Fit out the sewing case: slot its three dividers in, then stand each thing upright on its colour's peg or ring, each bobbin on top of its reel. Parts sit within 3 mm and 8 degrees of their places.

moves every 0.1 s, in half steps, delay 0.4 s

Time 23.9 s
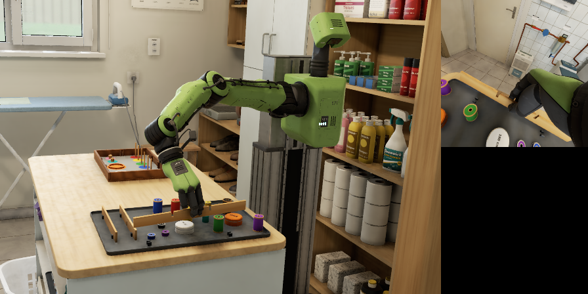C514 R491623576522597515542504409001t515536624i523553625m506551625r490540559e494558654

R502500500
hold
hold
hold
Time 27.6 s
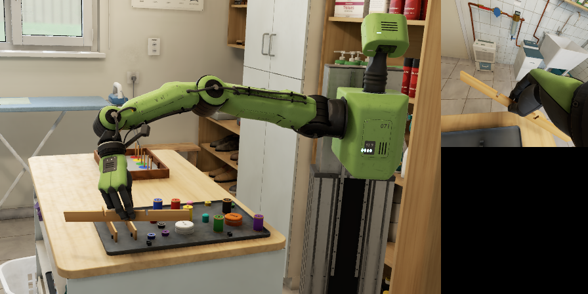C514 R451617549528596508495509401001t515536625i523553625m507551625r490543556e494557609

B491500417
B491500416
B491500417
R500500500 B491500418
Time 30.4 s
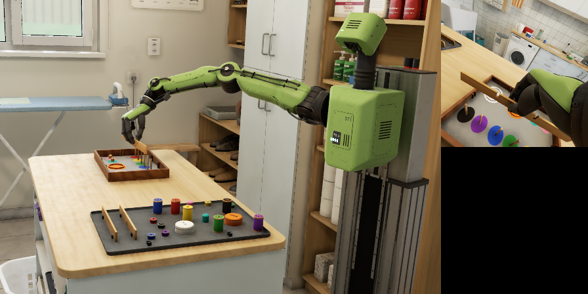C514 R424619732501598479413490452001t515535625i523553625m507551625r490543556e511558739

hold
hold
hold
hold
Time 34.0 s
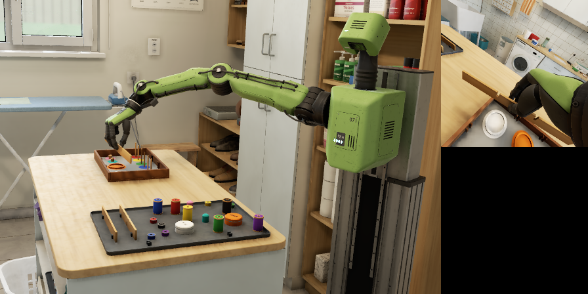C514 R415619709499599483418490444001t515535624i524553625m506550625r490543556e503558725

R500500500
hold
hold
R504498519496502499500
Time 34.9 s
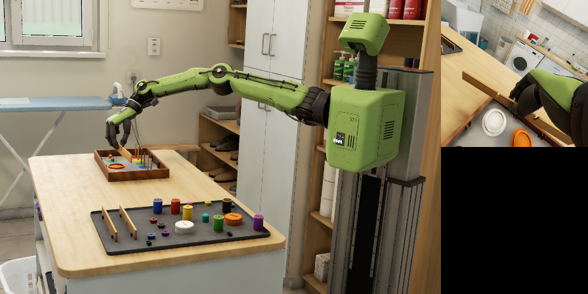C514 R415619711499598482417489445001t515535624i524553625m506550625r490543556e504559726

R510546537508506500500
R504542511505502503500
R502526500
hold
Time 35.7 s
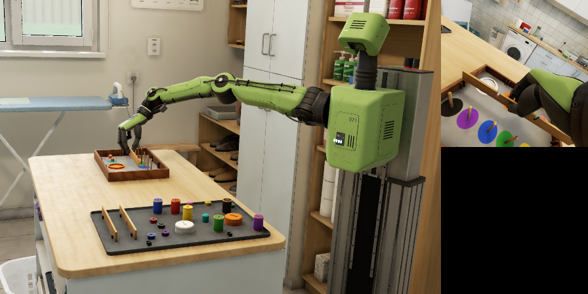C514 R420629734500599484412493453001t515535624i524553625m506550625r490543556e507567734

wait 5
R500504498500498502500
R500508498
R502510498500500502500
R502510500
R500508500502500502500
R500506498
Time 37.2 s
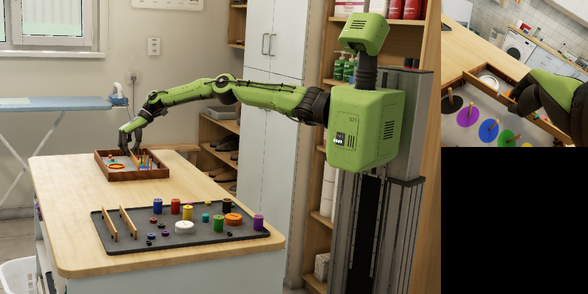C514 R421632734498599485412491452001t515535624i524553625m506550625r490543556e508568735

R502524498503500505500
R502514500
hold
R500500500
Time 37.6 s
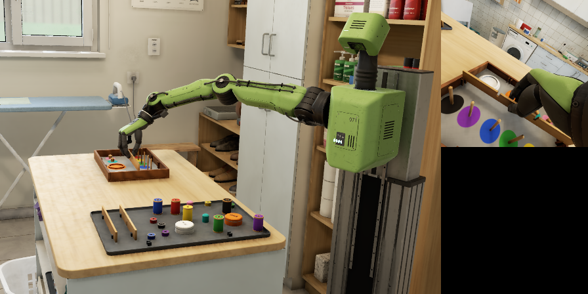C514 R421633734498599485412491453001t515535624i524553625m506550625r490543556e508569735

hold
hold
hold
R500504498
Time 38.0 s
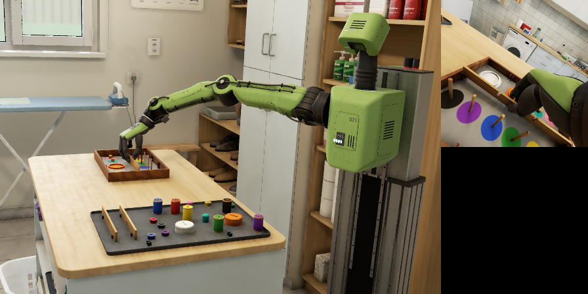C514 R421637734496599486413490452001t515536624i524553625m506551625r490543556e509570737

R500508498502500502500
R500510498
R500508500501500504500
R500508500
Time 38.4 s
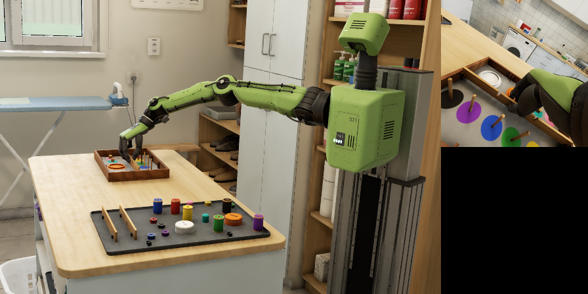C514 R421637734496599486413490452001t515536624i524553625m506551625r490543556e509570737

hold
R500502498
hold
hold
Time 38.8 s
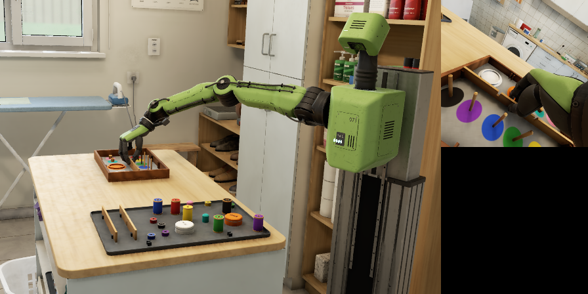C514 R421639734494599487413489452001t515536624i524553625m506551625r490543556e509570737

hold
hold
R500500500t500504499i500498499m500498499
Rt501500500i500499500m500499500
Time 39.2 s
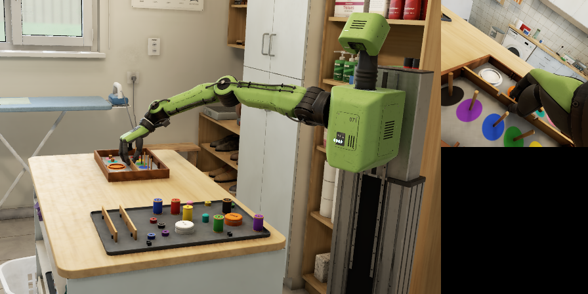C514 R421640734494599487413488452001t515536624i524553625m506550625r490543556e509570738

Rt500498500i500502500m500502500
R500498500t500497500i500503500m500503500
R500486500500494500500t500497500i500505500m500504500
R500468500500490500500t500496500i500507500m500509500r500499502
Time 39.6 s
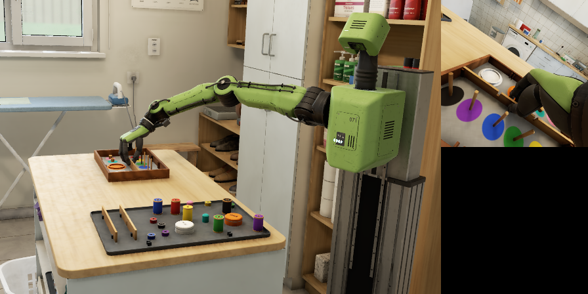C514 R421640734494599487413488452002t515535624i524553625m506551625r490543556e509570738

R500444498498486500500t500499500r500498506
R500428498498482500500r500497507
R500436498500486500500r500498506
R502456500500492500500r500500504
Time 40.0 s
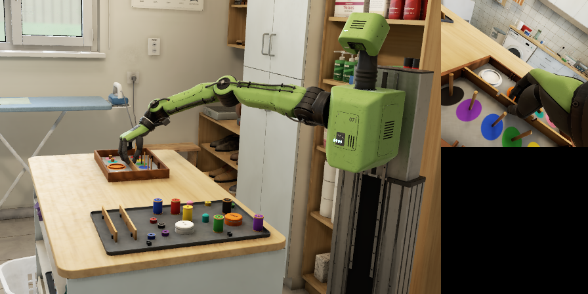C514 R421638734494599487414488450009t515532625i524557625m506554625r490543556e509570737

R502478500r500500503
R500494500500498500500
hold
hold
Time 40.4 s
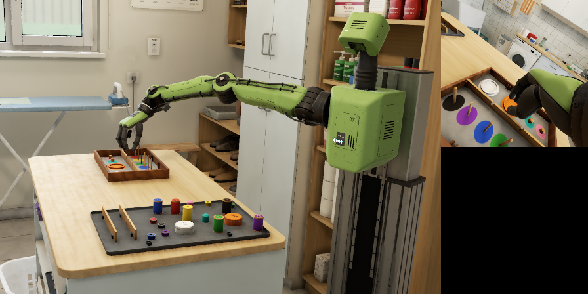C514 R421625733496599485420488441015t515531624i524561625m506561625r490540563e508567735

B500500499
B500500491
B500500481
B500500477
B500500485
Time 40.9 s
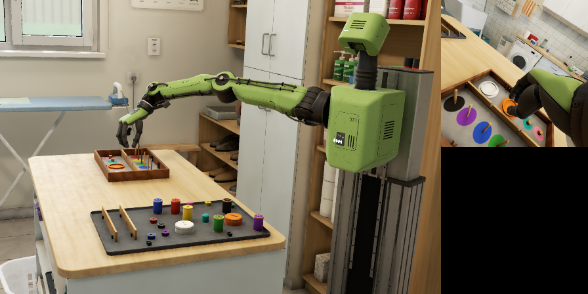C514 R421623734496599485421488440015t515531624i524561625m506561625r490540566e507566734

hold
hold
R488500499498504510500t500498500i500503501m500503501 B500500500
R474502504495508521500
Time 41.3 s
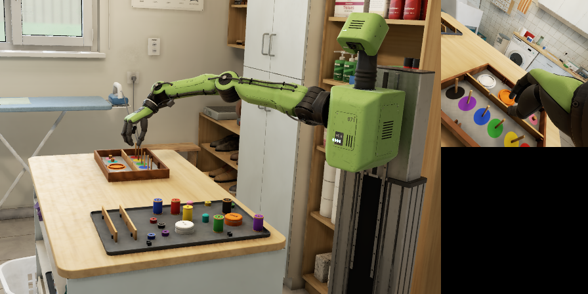C514 R424623744495599486418488445015t515531624i524561625m506561625r490540566e510566739

R460504505490516535500i500502500
R445506500486524544500m500501500
R434506493485534550500
R431504488484542552500
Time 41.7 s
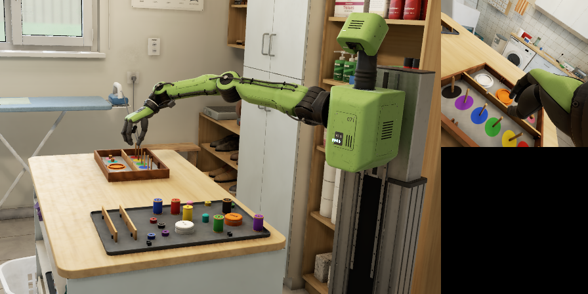C514 R423623744490598485417483447017t515530624i524563626m506563625r490540566e511567741

R437504480484546544500
R443504471482546535500
R451504456482544525500
R456504441482542516500
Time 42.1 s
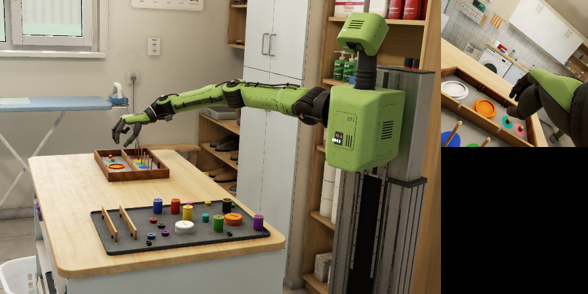C514 R409624744455587481419451467019t515529624i524564625m506564625r490540566e517574748

R457502429482540508500
R460502405480534499500
R465500383479526491500
R475496373483518486500
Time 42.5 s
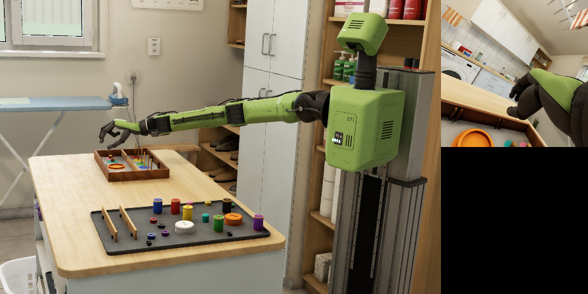C514 R397624737432573489427432501020t515529624i524564625m506564625r490540566e519592747

R484492371486508482500
R494494372490500481500
R500496373492496482500
R506498372492492482500
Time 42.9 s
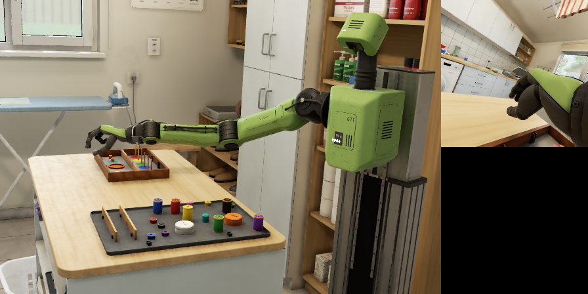C514 R389625715432573495428436528020t515529624i524564625m506564625r490540566e513608729

R510498373494490482500
R517498373496486481500
R521498371498484481500
R526498375500482484500
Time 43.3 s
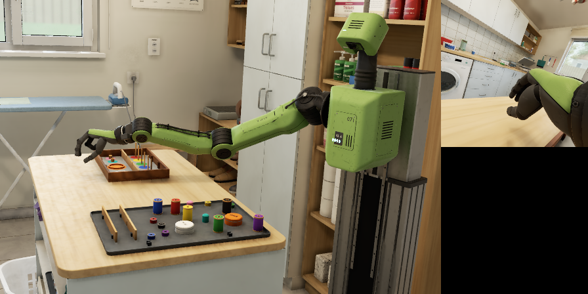C514 R389624687443582489420449532020t515529624i524564625m506564625r490540566e506612708

R530498376502480484500
R535498375502478484500
R540498376504478484500
R546500379504476484500
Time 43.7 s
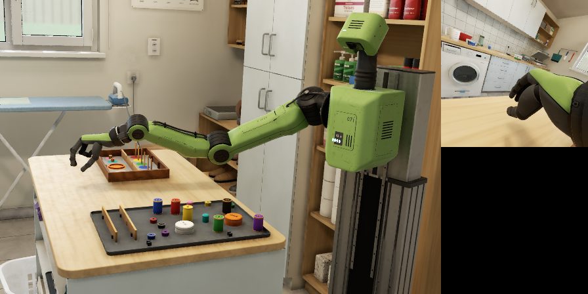C514 R394624660457588482411462524020t515529624i524564625m506564625r490540566e503611691

R550502380505476487500
R553502383505474487500
R559504384507472487500
R565506386507472487500
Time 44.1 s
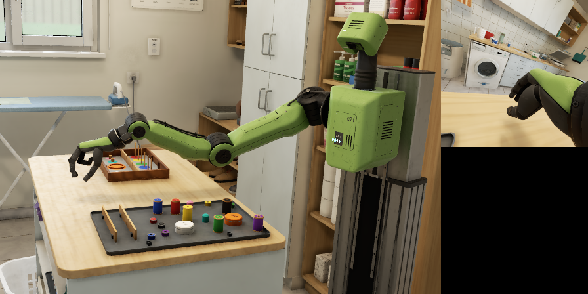C514 R403624633471593478404472508020t515529624i524564625m506564625r490540566e504609675

R568508390507472487500
R567508402509474490500
R562508418509476490500
R552508434506480491500
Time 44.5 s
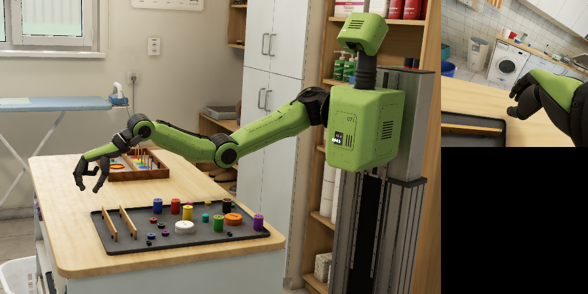C514 R416625608484596478402482488020t515529624i524564625m506564625r490540566e506606661

R540504450503484495500
R525504471503492497500
hold
R500500498500500500500
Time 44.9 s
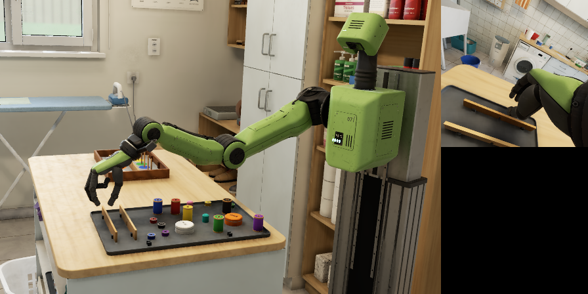C514 R430627589496598483405491469020t515529624i524564625m506564625r490540566e511604649

hold
hold
R500512500
R500528502
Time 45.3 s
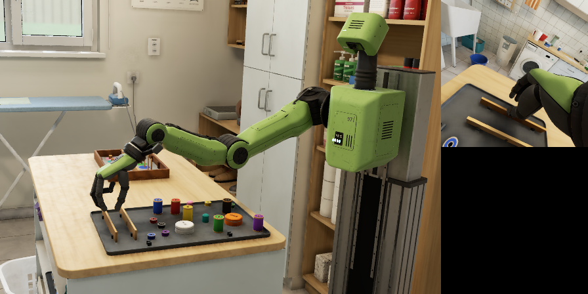C514 R434627584499599484407493464020t515529624i524564625m506564625r490540566e513603645

R499542504
R499544504
R502538502
R502530500
R500516500
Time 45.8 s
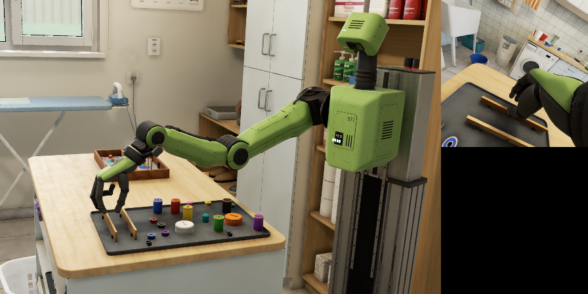C514 R434630584499599484407493464020t515529624i524564625m506564625r490540566e513604645

hold
hold
hold
hold
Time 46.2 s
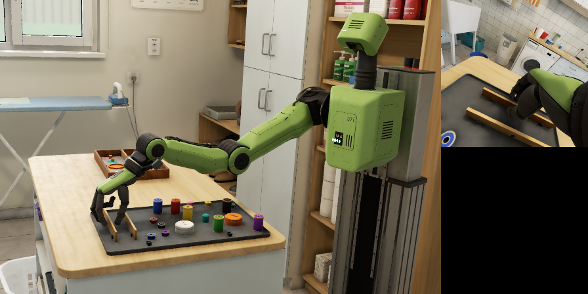C514 R434639585499599484407493464020t515529624i524564625m506564625r490540566e514607646

Rt500505500i500495500m500495500
hold
Rt500505500i500495500m500494500
Rt500505500i500495500m500494500
Rt500505500i500495500m500494500
Rt500505500i500495500m500494500
Rt500505500i500495500m500495500
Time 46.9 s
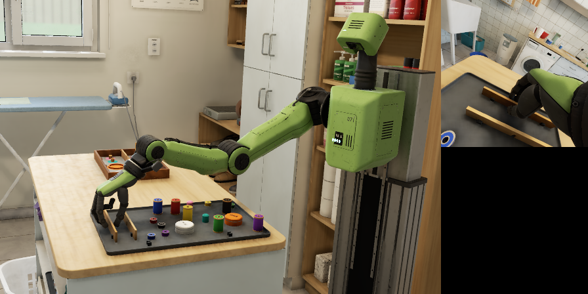C514 R434639585499599484407493464013t515533625i524560625m506561626r490540566e514608646

Rt500503499i499499500m500498499
Rt500508497i499498498m499496497r500501499
Rt501510496i499497498r500500497
R500494500
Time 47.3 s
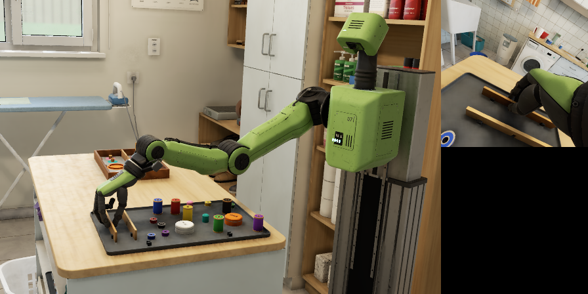C514 R434639585499599484407493464003t515537625i524555626m507555626r490540566e514608646

R500480500t501510497i499495499m500494498r500500497
R500456502500502500500t501509497r500500497
R498430508500502498500
R495428540504510493500r500500497
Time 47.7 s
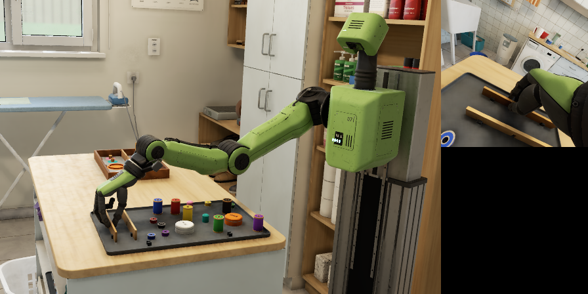C514 R434639585499599484407493464001t515538624i524555625m506554626r490541564e514608647

R491448586509520486500
R487470620511530480500r500501497
R485480630511536480500
R484486632508538481500
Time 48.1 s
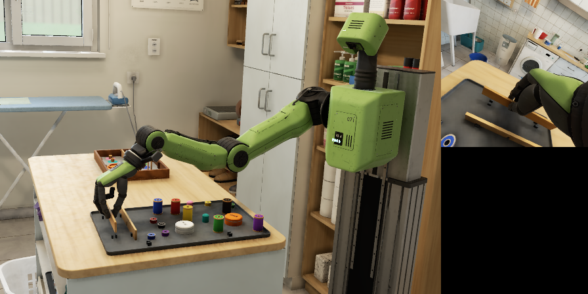C514 R434630586499599484407494465001t515538624i524554626m507554626r490540561e513604646

R486490634507542485500r500501499
R487490637507546489500
R487492637504548493500
R489494637505548497500m499495497r500501499
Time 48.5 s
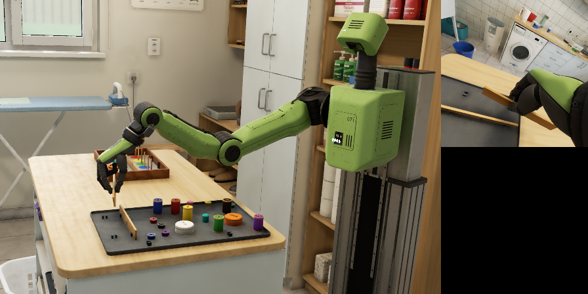C514 R432622608509599490402507484001t515538624i524554626m507554626r490541557e508603655

R490494635504548499500
R490494635504550501500
R492494636505550505500
R492496636506550508500
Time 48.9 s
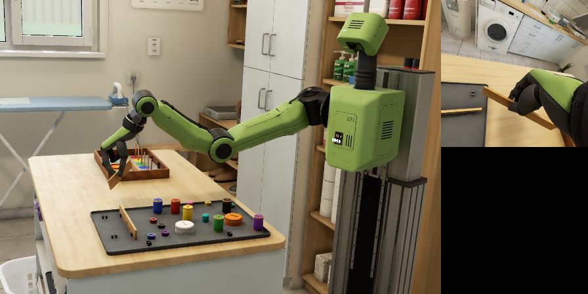C514 R428620637514598490403516518001t515538624i524554626m507554626r490542557e503604669

R492496634506548508500
R493498632506546510500
R493500632508544510500
R493504632510542510500
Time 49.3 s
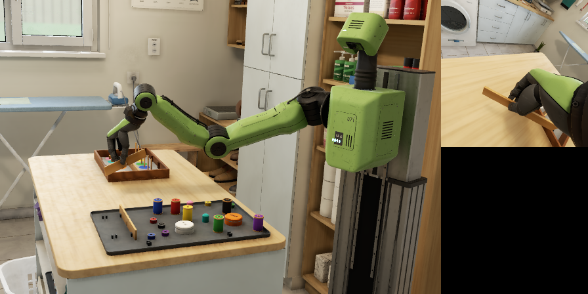C514 R425618666508599488416513552001t515538624i524554626m506553626r490543556e501605685

R493506632509540512500
R492514617510532510500
R493528593511522507500
R497538559509514504500
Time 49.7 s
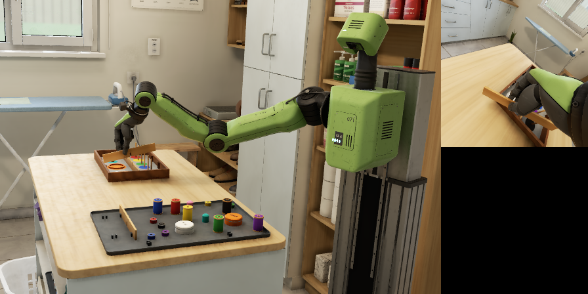C514 R422618694498600491439506579001t515538624i524554626m506553626r490543556e501604701

R501542525506506501500
R501534504
hold
hold
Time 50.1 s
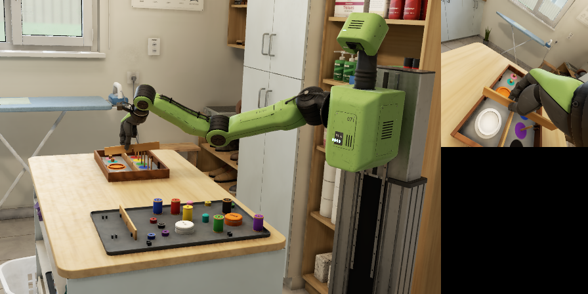C514 R420621719489599499459496591001t515538624i524554626m506553626r490543556e503602713

hold
R502500498
hold
R500500498500500500500
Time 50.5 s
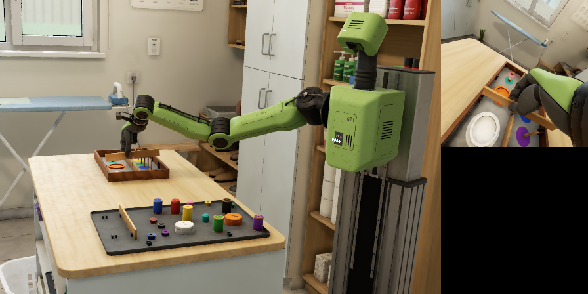C514 R420628723489599502462494592001t515538624i524554626m506553626r490543556e504604715

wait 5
R502504500502498500500
R502506500505496503500
R502506500
hold
R500506498
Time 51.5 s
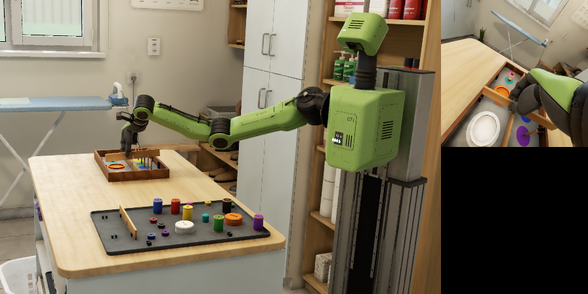C514 R420628723489599502462493592001t515538624i524554626m506553626r490543556e504604715

R500510498502500500500
R500510500
R500506500
R498502500498500500500
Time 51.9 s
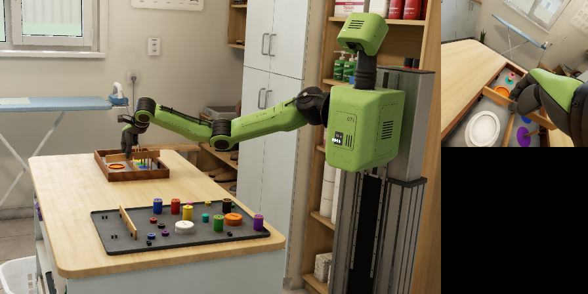C514 R420629723487599505460491591001t515538624i524554626m506553626r490543556e505606716

R497504497
R497510497
R498518500
R500516500
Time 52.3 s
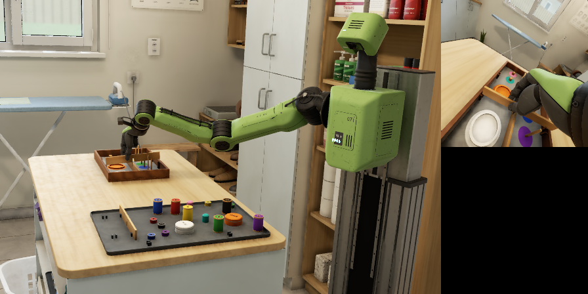C514 R420631723487599505460490591001t515538624i524554626m506553626r490543556e506607716

R498510498
R498506498
hold
hold
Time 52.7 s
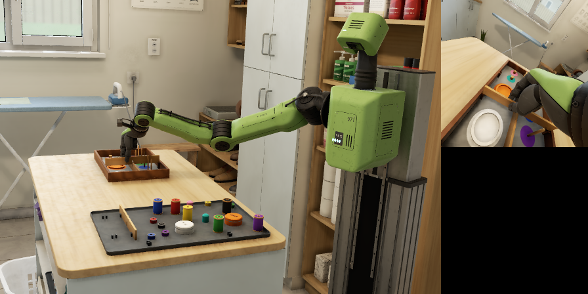C514 R419633723487599504460491591001t515538624i524554626m506553626r490543556e506607715

hold
hold
R496506499i499495497m500496498
R496512499
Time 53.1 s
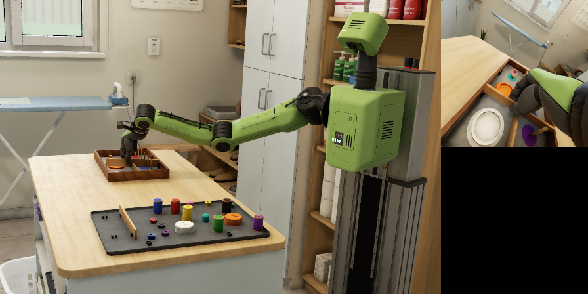C514 R419635723487599504460491591001t514538624i524554626m506554626r490543556e506608715

R496518499
R496520499
R498514500
R500508498
R500504498
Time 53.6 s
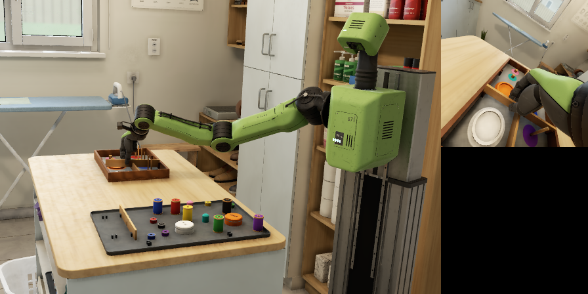C514 R419636722487599504460491591001t514538624i524554625m506553625r490543556e506608715

hold
hold
hold
hold
